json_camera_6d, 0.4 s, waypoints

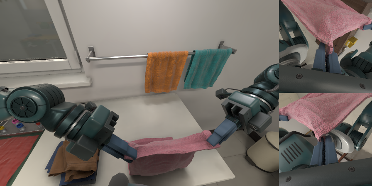R 185 120 274, -68 73 4, 63 56 53, 3. L -22 140 249, 77 59 23, 63 -69 -36, 4. Base. Camera 1339, 0 -80 -60
{"right": {"position": [0.185, 0.120, 0.274], "rotation": [-0.365, -0.393, 0.844, 0.632, 0.562, 0.534], "gripper": 0.003}, "left": {"position": [-0.022, 0.140, 0.249], "rotation": [0.055, -0.420, 0.906, 0.634, -0.686, -0.357], "gripper": 0.004}, "base": [0.000, 0.000, 0.000]}

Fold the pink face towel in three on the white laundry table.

{"right": {"position": [0.185, 0.120, 0.276], "rotation": [-0.364, -0.392, 0.845, 0.632, 0.562, 0.533], "gripper": 0.000}, "left": {"position": [-0.023, 0.139, 0.252], "rotation": [0.054, -0.420, 0.906, 0.634, -0.686, -0.356], "gripper": 0.006}, "base": [-0.001, 0.000, 0.000]}
